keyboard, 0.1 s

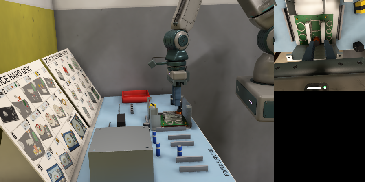R 136 282 966, 0 100 0, -8 0 100, 24. Base. Camera 369, -1 24 97, 100 3 0

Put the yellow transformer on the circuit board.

> a16 r3 w21 q3 z4
